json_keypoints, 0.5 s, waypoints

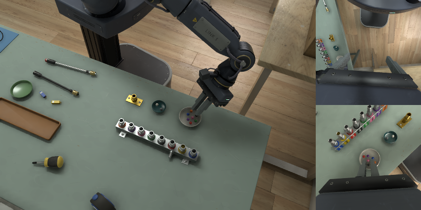R 590 -316 47, -22 -49 -85, -88 47 -5, 12. L 370 -75 334, 0 0 -100, 0 100 0, 110. Camera 725 -766 808, -28 44 -85, 83 56 2
{"right": {"points": [616.2, -257.5, 148.2, 604.2, -323.7, 47.5, 576.2, -308.7, 46.1]}, "left": {"points": [370.3, -75.1, 453.5, 370.1, -9.9, 333.6, 370.1, -139.9, 333.4]}}

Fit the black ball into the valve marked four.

{"right": {"points": [618.6, -256.2, 123.0, 606.3, -323.6, 23.2, 578.3, -308.7, 21.6]}, "left": {"points": [369.8, -75.4, 453.6, 369.7, -10.3, 333.7, 369.7, -140.3, 333.6]}}
